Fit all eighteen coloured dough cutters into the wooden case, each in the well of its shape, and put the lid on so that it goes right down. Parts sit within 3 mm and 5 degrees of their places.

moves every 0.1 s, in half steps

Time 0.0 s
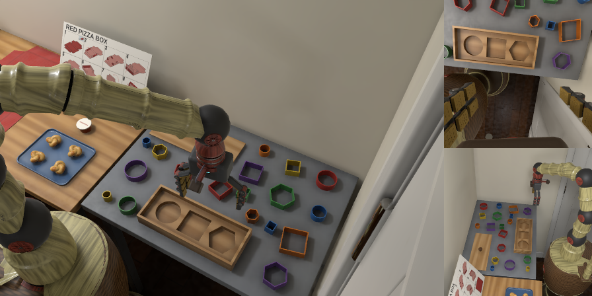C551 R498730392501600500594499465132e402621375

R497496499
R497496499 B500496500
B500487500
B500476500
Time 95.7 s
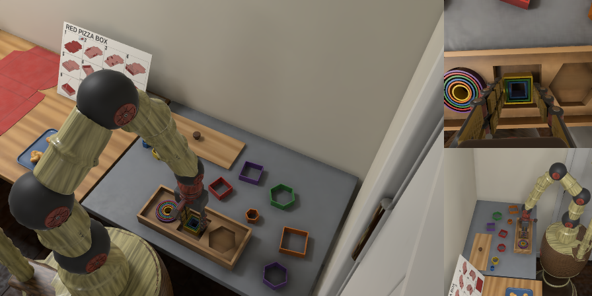C551 R483803417500600501587500451049e451638386

R499498498500500500508
hold
hold
hold
hold
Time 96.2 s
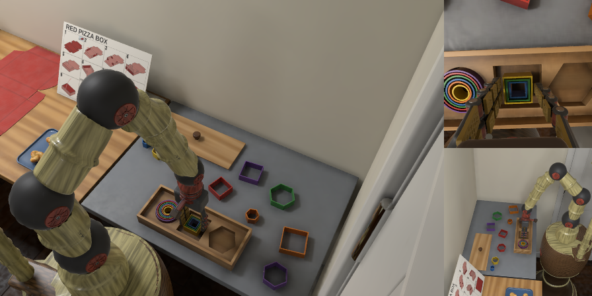C551 R483803417500600501587500451057e451638386

R499494498
R500474500
R504454503502502499500
R517446527500510500500
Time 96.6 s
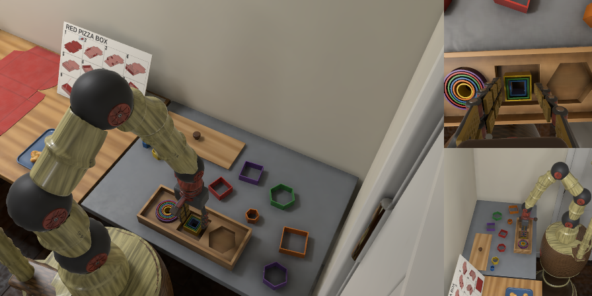C551 R483798417501600501587500451057e448636383

R535450556498516501515
R549468580498522501500
R556486590500524500500
R556496590500526500500
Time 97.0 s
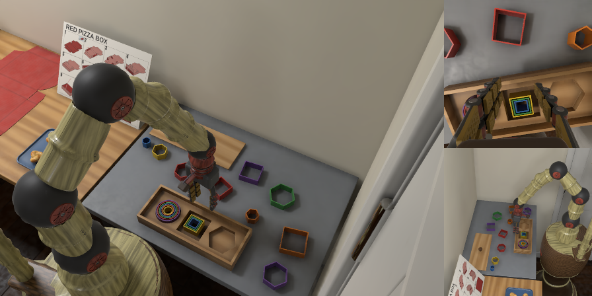C551 R492791433500600500579500438059e451636389

R555498586500526500500
R549504580500522500500
R542510573502518499500
R529520548502512499500
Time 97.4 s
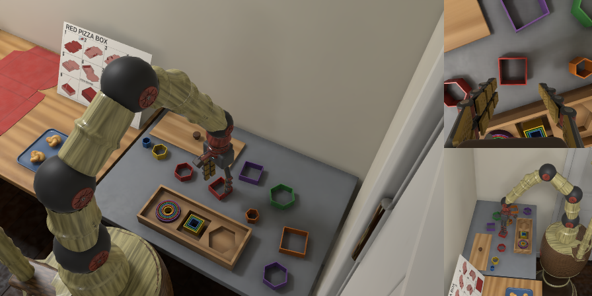C551 R503793450500600499567499426072e459643400

R513526520
R502518504
hold
hold
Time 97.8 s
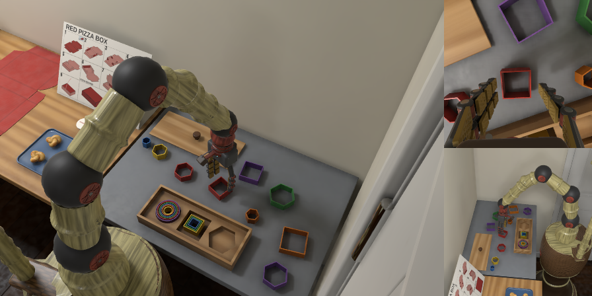C551 R505797454500600499566500424072e462646404

hold
R496516500
R494534501
R493536499
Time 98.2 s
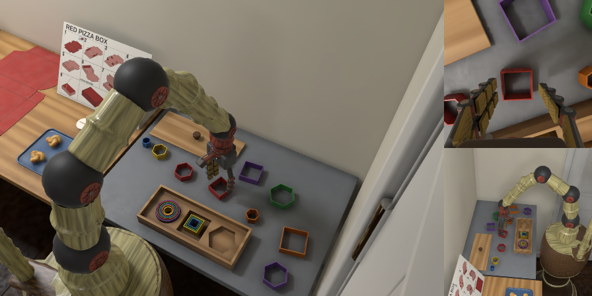C551 R504800454500600500566500425072e463648406

R495526498502500499482
R496514497
R498504496
hold
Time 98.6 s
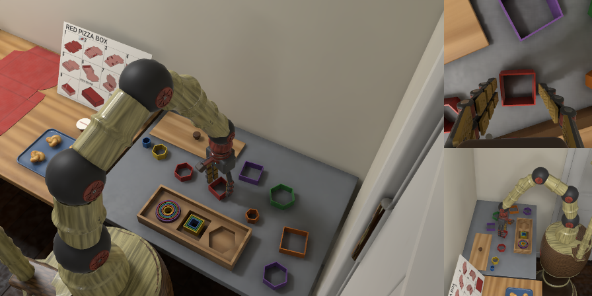C551 R504805454500600500566500425070e464650407

R500498500
hold
hold
hold
